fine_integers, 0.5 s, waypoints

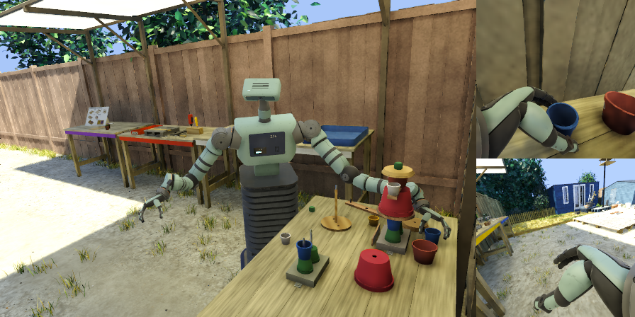R 491 -548 143, 79 15 -60, 18 -98 -1, 65, tips 12 0 104, 18 78 106, 3 78 105. L 632 581 39, 63 -44 -64, -58 -82 0, 69, tips 13 1 105, 18 -80 105, 4 -80 105. Base. Camera 1710 -148 728, -96 -1 -28, 2 100 -8
49099,-54807,14272,-27242,-2353,-13607,6539,1239,29,10430,1772,7847,10556,323,7808,10519,63159,58132,3942,25127,-7972,11768,6864,1268,126,10455,1770,-8010,10512,353,-7986,10521,0,0,0

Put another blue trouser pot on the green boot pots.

49089,-54784,14288,-27230,-2351,-13627,6543,1245,43,10429,1768,7782,10553,327,7828,10520,63278,58035,3600,25145,-7972,11760,5832,1268,-374,10455,1770,-7410,10512,353,-7486,10521,-6,-12,-5
